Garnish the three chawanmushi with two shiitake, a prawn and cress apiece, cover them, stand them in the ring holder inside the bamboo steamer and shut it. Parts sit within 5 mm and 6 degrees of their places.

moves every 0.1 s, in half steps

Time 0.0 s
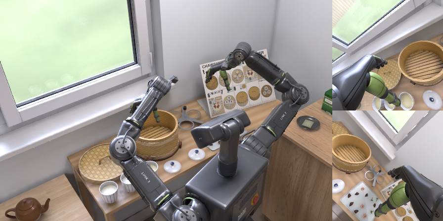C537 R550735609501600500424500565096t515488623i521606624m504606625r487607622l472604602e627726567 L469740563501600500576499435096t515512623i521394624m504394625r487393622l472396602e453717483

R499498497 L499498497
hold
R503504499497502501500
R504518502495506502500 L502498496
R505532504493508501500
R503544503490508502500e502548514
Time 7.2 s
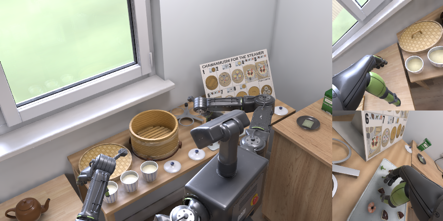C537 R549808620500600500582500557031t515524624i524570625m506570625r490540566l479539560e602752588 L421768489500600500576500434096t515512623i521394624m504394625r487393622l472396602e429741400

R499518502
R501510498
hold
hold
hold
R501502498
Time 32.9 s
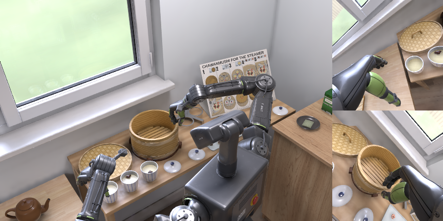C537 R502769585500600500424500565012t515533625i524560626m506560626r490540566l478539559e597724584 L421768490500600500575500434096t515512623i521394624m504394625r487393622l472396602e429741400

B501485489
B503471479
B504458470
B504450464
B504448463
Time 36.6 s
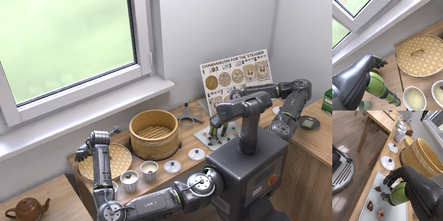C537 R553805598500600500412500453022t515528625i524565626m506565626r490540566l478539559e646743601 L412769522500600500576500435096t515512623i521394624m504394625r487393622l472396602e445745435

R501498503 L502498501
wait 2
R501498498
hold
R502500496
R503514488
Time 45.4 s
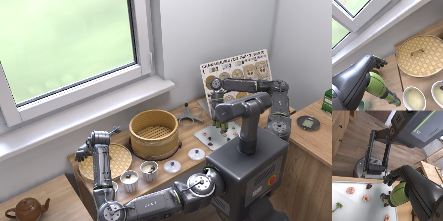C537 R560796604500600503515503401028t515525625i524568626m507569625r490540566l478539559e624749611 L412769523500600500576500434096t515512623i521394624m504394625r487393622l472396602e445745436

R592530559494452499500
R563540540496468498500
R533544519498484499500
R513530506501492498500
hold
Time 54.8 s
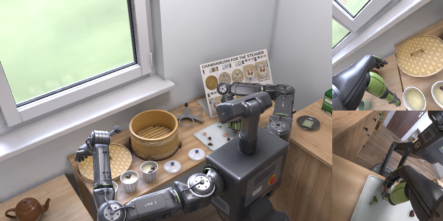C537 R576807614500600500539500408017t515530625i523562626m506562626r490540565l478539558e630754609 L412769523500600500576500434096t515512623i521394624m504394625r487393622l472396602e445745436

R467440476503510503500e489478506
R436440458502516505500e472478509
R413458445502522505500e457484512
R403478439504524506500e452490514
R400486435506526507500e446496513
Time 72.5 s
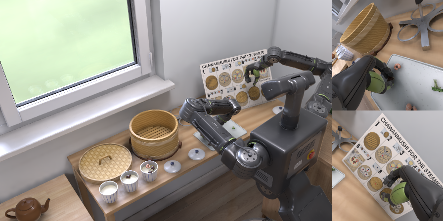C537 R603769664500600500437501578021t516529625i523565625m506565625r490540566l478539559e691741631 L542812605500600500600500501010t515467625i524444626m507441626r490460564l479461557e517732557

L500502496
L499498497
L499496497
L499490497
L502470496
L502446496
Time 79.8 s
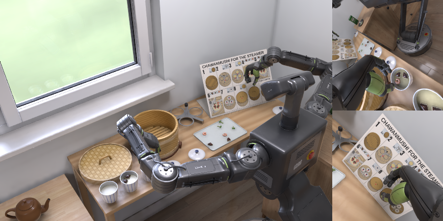C537 R603769664501600500437501578021t516529625i523565625m506565625r490540566l478539559e691741631 L470782545483598511403485479028t514475625i524431626m507432626r490460566l479461559e488742474

L593496566498524495500e491482544
L593494566498524495500e491482553
L596496565496526494500
L594494564496526494500
L591496565498524495500
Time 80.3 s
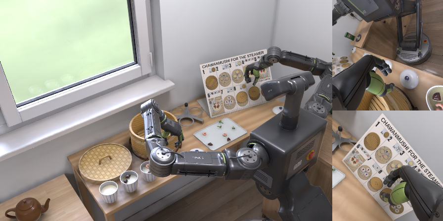C537 R603769664500600500437501578021t516529625i523565625m506565625r490540566l478539559e691741631 L496781564490599510401489503028t514475625i524431626m507432626r490460566l479461559e486738489

L591496565497524497500e501484580
L594496564495526496500e506484588
L593496566495526496500e513486593
L591496565497524497500e520488597
L591496565497524497500e527492600
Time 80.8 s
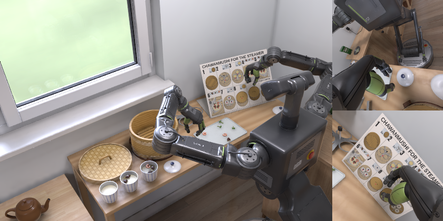C537 R603769664500600500437501578021t516529625i523565625m506565625r490540566l478539559e691741631 L522781583495600508404493527028t514475625i524431626m507432626r490460566l479461559e488734514

L591496565495524496500e536496604
L591496565495524496500e547494605
L591496565496526498500e557498602
L591498565496526498500e568502603
L590506563496524498500e575510597
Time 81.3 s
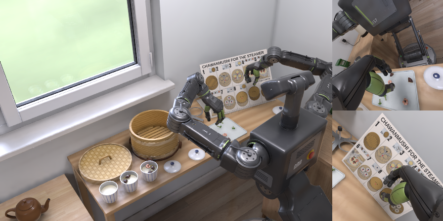C537 R603769664500600500437501578021t516529625i523565625m506565625r490540566l478539559e691741631 L548781602499600503413498550028t514475625i524431626m507432626r490460566l479461559e503733543

L586526558496522498500e580520591
L575550552496520498500e579536582
L553576537498516499500e561548558
L531590523500510500500e537566534
L516578509e517562516
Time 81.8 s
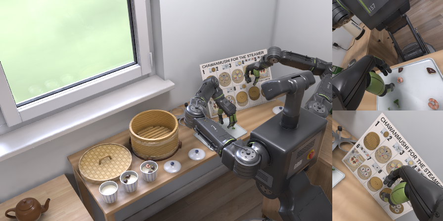C537 R603769664500600500437500578021t516529625i523565625m506565625r490540566l478539559e691741631 L563799613500600499422501562028t514475625i524431626m507432626r490460566l479461559e521744562

L504556500e506544507
L501528498e503526503
L501506498
hold
hold
hold
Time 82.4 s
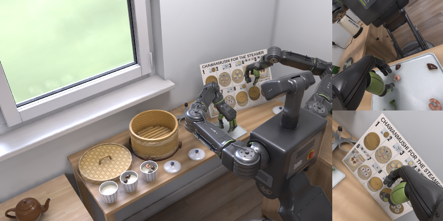C537 R603769664500600500437500578021t516529625i523565625m506565625r490540566l478539559e691741631 L564805613500600500422500562028t514475625i524431626m507432626r490460566l479461559e521751563

hold
L498498495
hold
hold
L499498497
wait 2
L493514490500498500500
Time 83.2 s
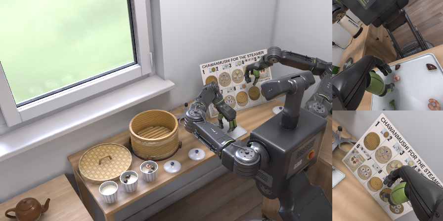C537 R603769664500600500437501578021t516529625i523565625m506565625r490540566l478539559e691741631 L563805613500600500422500562028t514475625i524431626m507432626r490460566l479461559e521751562

L490528484500496500500
L491532487
L496528494500498500500t501492500i500506500m500506500
L500518496
Li500506500m500506500
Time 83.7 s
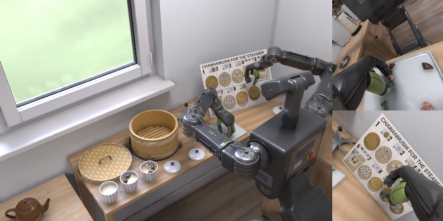C537 R603769664500600500437500578021t516529625i523565625m506565625r490540566l478539559e691741631 L562812611500600500420500560022t515472625i524436626m507436626r490460566l479461559e518755561

Lt500492499i500506499m500506499
Lt500496499i500506500m500502499
Li500504500
Lt500494498i499500499m500502499
Li499499499r500500499l500500499
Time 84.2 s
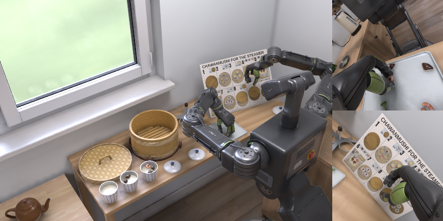C537 R603769664500600500437500578021t516529625i523565625m506565625r490540566l478539559e691741631 L562812611500600500420500560017t515472625i524440626m507439625r490460566l479461559e518755561

L499504497t501494499
L499502497i500501500
L502500496
L502498496
hold
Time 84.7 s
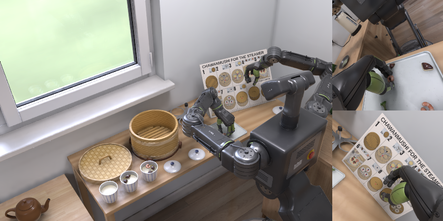C537 R603769664500600500437501578021t516529625i523565625m506565625r490540566l478539559e691741631 L562812611500600500420500560017t515471625i524439626m507439626r490460565l478461558e518755561

L500496496
L500494496
L499492497
L501488498
L501470498e503480503
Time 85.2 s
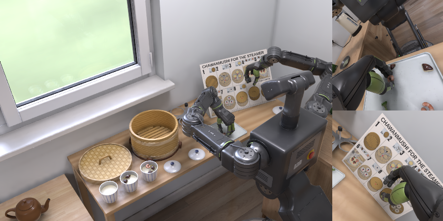C537 R603769664500600500437500578021t516529625i523565625m506565625r490540566l478539559e691741631 L562810611500600500420500560017t515470625i524439626m507439626r490460565l478461558e518754561

L499448497e499468502
L497422497e500456500
L494400493500498500500e495448491
L480392482499490502500e482444481
L460400471499482502500e465446465
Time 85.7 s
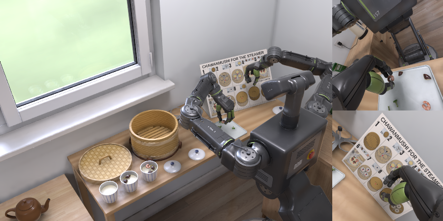C537 R603769664500600500437500578021t516529625i523565625m506565625r490540566l478539559e691741631 L558786609499600500417499556017t515470625i524439626m507439626r490460565l478461558e516742558

L436424456500474504500
L420450444499466506500
L409476439497460507500
L405492438495458506500e436490408
L406500436495458506500e444492405
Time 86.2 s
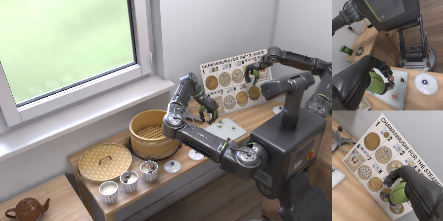C537 R603769664500600500437501578021t516529625i523565625m506565625r490540566l478539559e691741631 L535777594494600497403495524017t515470625i524439626m507439626r490460565l478461558e498735537

L406500436497458507500e451498403
L405502438495460506500e461502406
L403502437496460505500e469502407
L403502437496458505500e477502411
L405502438493458506500
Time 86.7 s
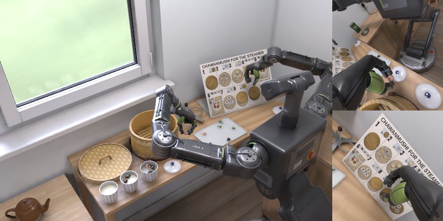C537 R603769664500600500437501578021t516529625i523565625m506565625r490540566l478539559e691741631 L508778576491599489402490484017t515470625i524439626m507439626r490460565l478461558e487735510

L403502437493458506500
L403500437493460506500
L403500439494460504500e498502442
L404502439492458503500
L405502438492458503500
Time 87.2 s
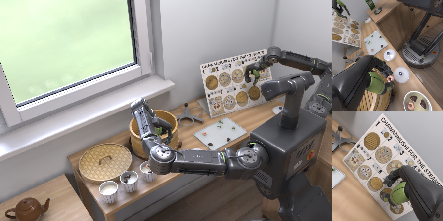C537 R603769664500600500437501578021t516529625i523565625m506565625r490540566l478539559e691741631 L481779559495598479416484448017t515470625i524439626m507439626r490460565l478461558e486737491

L403500437492458503500
L403500439492460503500
L403502439492460503500e504496482
L403502439493458501500
L406504440493460501500
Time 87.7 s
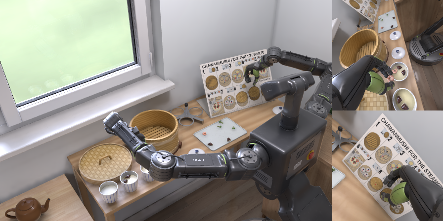C537 R603769664500600500437500578021t516529625i523565625m506565625r490540566l478539559e691741631 L454779541504596472443479420017t515470625i524439626m507439626r490460565l478461558e486738484

L414522444491464500500
L425540453493468501500
L452550470496480500500
L481548489497492501500
L498528499
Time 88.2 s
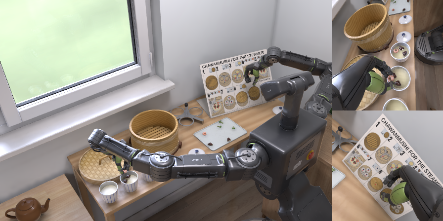C537 R603769664501600500437501578021t516529625i523565625m506565625r490540566l478539559e691741631 L441791532511594469460475412017t515470625i524439626m507439626r490460565l478461558e485743488

hold
hold
hold
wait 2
L502498501
L503498503
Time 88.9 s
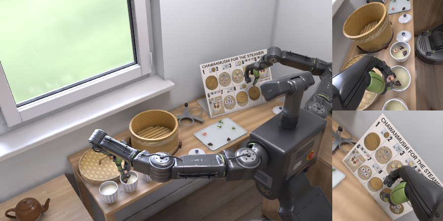C537 R603769664500600500437501578021t516529625i523565625m506565625r490540566l478539559e691741631 L441791532510594469460475412017t515470625i524439626m507439626r490460565l478461558e485743488

hold
hold
hold
L517502481502502501500
L531506466503504499500e507500440
L531516466
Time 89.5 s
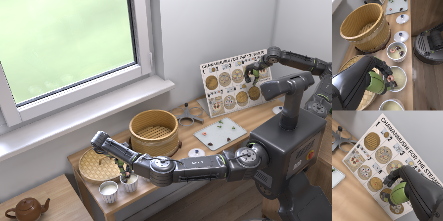C537 R603769664500600500437501578021t516529625i523565625m506565625r490540566l478539559e691741631 L444792529510595469459476412017t515470625i524439626m507439626r490460565l478461558e486743481

L522526475
L514528484
L506522492
L501512498
Lt500497500m500501500
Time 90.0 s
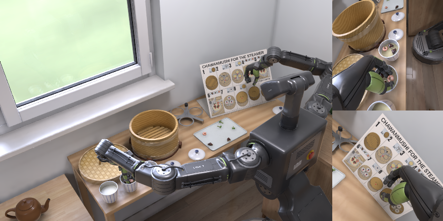C537 R603769664501600500437501578021t516529625i523565625m506565625r490540566l478539559e691741631 L447798526510595470458476412016t515470625i524439626m507439626r490460565l478461558e487746475

L503498499t500499500i500501500
Lt500501500i500499500m500499500
Lt500504500i500497500m500497500
Li500497500
hold
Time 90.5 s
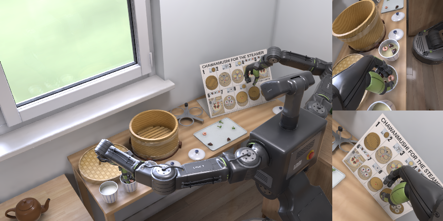C537 R603769664500600500437501578021t516529625i523565625m506565625r490540566l478539559e691741631 L447799526510595470458477412018t514470625i524436626m507438626r490460565l478461558e487746475

Lt501505500m500497500
Lt501506500m500496500
hold
Lt501507501m500495501
Lt501508501m500494501
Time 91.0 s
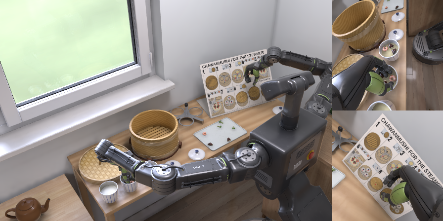C537 R603769664500600500437501578021t516529625i523565625m506565625r490540566l478539559e691741631 L447798526510595470458477412019t514471624i524435626m507438625r490460565l478461558e487746475

Lt502508502
L503496499t502509502m500494502
L503476499t502509502m501493502
L506452501500502500500
L525432513500508500500t501503500m500498500
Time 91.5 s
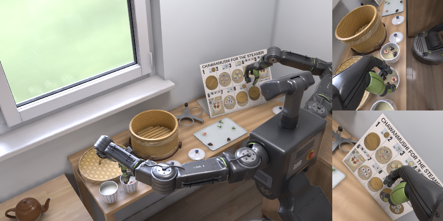C537 R603769664501600500437501578021t516529625i523565625m506565625r490540566l478539559e691741631 L448792526510595470457477413031t516479626i524435626m507431626r490460565l478461558e487744475

L549426528502516501500t499496499i500499499m499502499r500500501l500500501
L573452546505526502500t499494499m499503499e503484493
L591484556508532501500t499494499e504490491
L600498560506534501500m500502500
L600502560507534499500l501500500
